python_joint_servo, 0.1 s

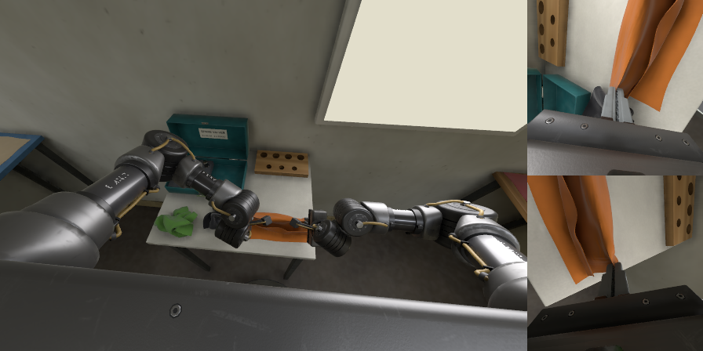R joints 48 32 -93 120 -54 -75 58, 405 -135 58, 54 12 -83, 84 1 55, 2. L joints 67 7 -120 115 -78 -68 113, 405 80 58, 55 -11 -83, -83 -1 -55, 2. Torso joints 876. Base. Head 5 55. Camera 121 4 741, 57 5 -82, 9 -100 0
right.servo_j([0.834, 0.553, -1.631, 2.103, -0.947, -1.304, 1.004])
right.gripper.move(0.002)
left.servo_j([1.169, 0.130, -2.092, 2.007, -1.356, -1.192, 1.971])
left.gripper.move(0.002)
torso.move(0.876)
base.move(0.000, 0.000, 0.000)
head.move(0.086, 0.959)

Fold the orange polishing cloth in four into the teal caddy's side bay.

right.servo_j([0.806, 0.492, -1.465, 2.118, -1.401, -1.247, 1.316])
right.gripper.move(0.000)
left.servo_j([1.227, 0.114, -2.099, 2.049, -1.377, -1.115, 2.043])
left.gripper.move(0.000)
head.move(0.087, 0.959)
